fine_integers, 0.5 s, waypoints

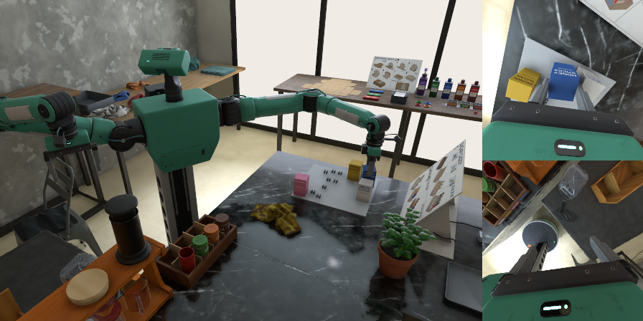R 384 -427 356, 0 0 -100, 0 -100 0, 110. L 570 657 117, 0 -1 -100, 73 -68 1, 51. Base. Camera 1383 -400 863, -77 41 -49, 49 87 -3
38418,-42687,35580,31414,3,-37,11000,56999,65675,11668,28716,12495,-51,5116,0,0,0

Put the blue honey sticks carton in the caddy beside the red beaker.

38375,-42772,35555,31434,9,-32,11000,57188,59847,19668,28672,12625,-3,4872,2,1,-3
